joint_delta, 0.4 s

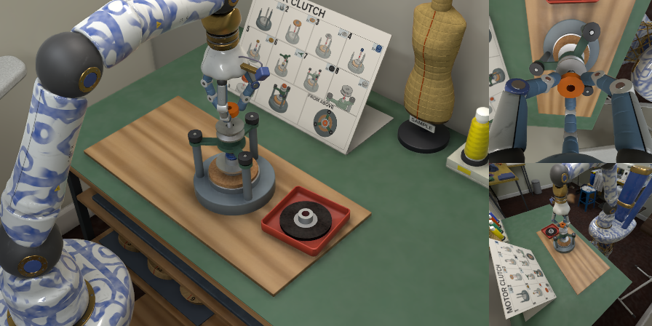R joints 24 19 30 84 -9 79 -150, 518 -11 1020, 0 0 -100, -92 40 0, 33, tips 0 -24 146, 21 13 146, -22 12 146. Torso joints 426. Base. Camera -227 -881 1872, 50 56 -66, 71 -70 -5

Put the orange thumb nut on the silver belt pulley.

R501501499514499485501485t500512495i485491492m515491493 B500500500
